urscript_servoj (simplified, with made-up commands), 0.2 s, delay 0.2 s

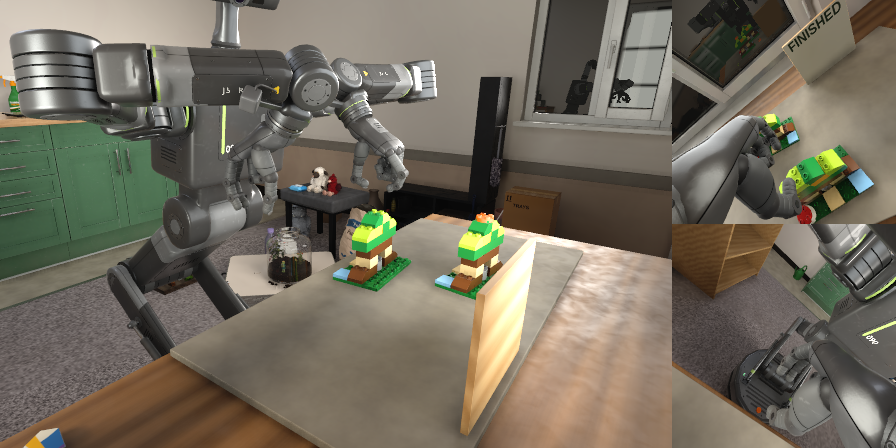R joints 114 46 -98 106 132 -110 -119, 360 -219 925, 0 0 -100, -100 -7 0, 41, tips 15 19 124, 24 74 125, 6 75 125, -10 40 66, -21 39 60. L joints 109 21 -90 117 63 -93 96, 459 3 919, 0 0 -100, -100 -1 0, 25, tips 17 -20 107, 16 -76 108, 6 -44 74, -10 -40 66, -21 -39 60. Torso joints 188. Base. Camera 880 -691 1117, -57 76 -31, 80 60 1
right: servoj([1.9829, 0.8041, -1.7080, 1.8493, 2.3033, -1.9199, -2.0804])
right: rq_move(146)
right: set_thumb([0.015, 0.019, 0.124])
right: set_index([0.024, 0.074, 0.125])
right: set_middle([0.006, 0.075, 0.125])
right: set_ring([-0.010, 0.040, 0.066])
right: set_little([-0.021, 0.039, 0.060])
left: servoj([1.9070, 0.3645, -1.5705, 2.0359, 1.1033, -1.6190, 1.6682])
left: rq_move(189)
left: set_thumb([0.017, -0.020, 0.107])
left: set_index([0.016, -0.076, 0.108])
left: set_middle([0.006, -0.044, 0.074])
left: set_ring([-0.010, -0.040, 0.066])
left: set_little([-0.021, -0.039, 0.060])
set_torso([0.188])
set_base([0.000, 0.000, 0.0000])

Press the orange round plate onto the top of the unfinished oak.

right: set_thumb([0.015, 0.018, 0.124])
right: set_ring([-0.010, 0.040, 0.065])
right: set_little([-0.021, 0.039, 0.059])
left: servoj([1.9157, 0.3629, -1.5604, 2.0262, 1.1175, -1.6182, 1.6461])
left: rq_move(183)
left: set_thumb([0.016, -0.018, 0.107])
set_base([0.000, 0.000, -0.0003])
